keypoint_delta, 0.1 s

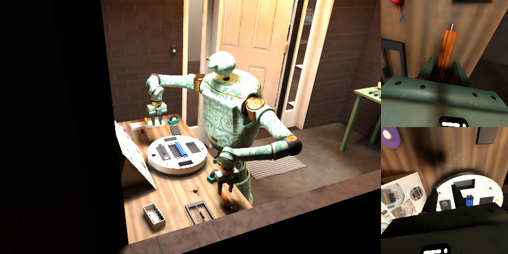R -183 846 1565, 0 100 -1, 90 1 43, 34. L 197 970 1100, 0 100 0, 93 0 37, 48. Base. Camera 1022, 1 49 87, 100 -3 0

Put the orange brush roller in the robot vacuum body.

R481496517500500500499500501 L500501500500500500500499500
